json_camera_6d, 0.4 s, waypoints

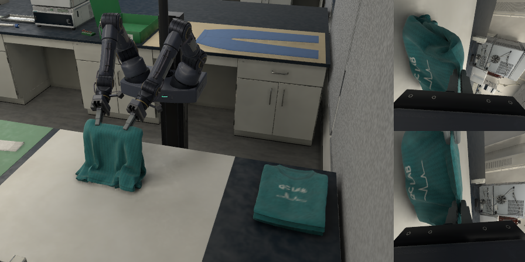R -436 -32 1745, -2 87 -48, -13 -48 -87, 7. L -305 -12 1716, -43 82 -39, -13 -48 -87, 5. Base. Camera 1128, 0 -85 -53
{"right": {"position": [-0.436, -0.032, 1.745], "rotation": [0.992, -0.040, -0.124, -0.128, -0.484, -0.866], "gripper": 0.007}, "left": {"position": [-0.305, -0.012, 1.716], "rotation": [0.895, 0.319, -0.311, -0.130, -0.480, -0.867], "gripper": 0.005}, "base": [0.000, 0.000, 0.000]}

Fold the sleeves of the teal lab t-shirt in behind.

{"right": {"position": [-0.424, -0.020, 1.801], "rotation": [0.992, -0.039, -0.123, -0.127, -0.483, -0.866], "gripper": 0.006}, "left": {"position": [-0.295, 0.000, 1.771], "rotation": [0.895, 0.318, -0.311, -0.131, -0.481, -0.867], "gripper": 0.000}, "base": [0.000, 0.000, 0.000]}
